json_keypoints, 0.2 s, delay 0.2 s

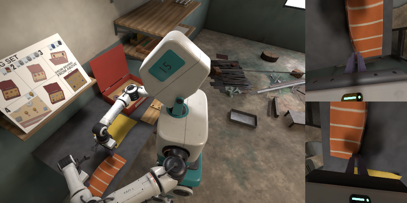R 428 77 15, -9 4 -99, 94 -32 -10, 10. L 499 278 15, -9 3 -100, -94 33 10, 9. Base. Camera 102 502 1039, 11 -67 -74, -98 -19 3
{"right": {"points": [439.1, 72.3, 134.2, 413.6, 81.4, 16.4, 441.9, 71.7, 13.3]}, "left": {"points": [510.1, 273.8, 134.0, 485.2, 282.5, 16.1, 512.9, 272.9, 13.2]}, "base": [0.0, 0.0, 0.000]}

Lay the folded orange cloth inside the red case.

{"right": {"points": [429.8, 74.7, 132.6, 404.5, 83.1, 14.9, 428.1, 75.0, 11.9]}, "left": {"points": [500.7, 277.1, 131.9, 475.9, 286.2, 14.2, 499.3, 278.1, 11.3]}, "base": [-0.1, 0.0, 0.000]}
